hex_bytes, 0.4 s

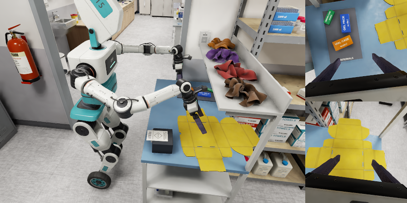R 289 662 732, 50 86 -5, -11 0 -99, 128. L 236 687 1206, 21 97 -10, -16 -7 -98, 128. Base. Camera 1621, 1 58 81, 100 -2 0

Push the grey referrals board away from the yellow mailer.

80080080080080080000081A5909C08C382680E000800800800
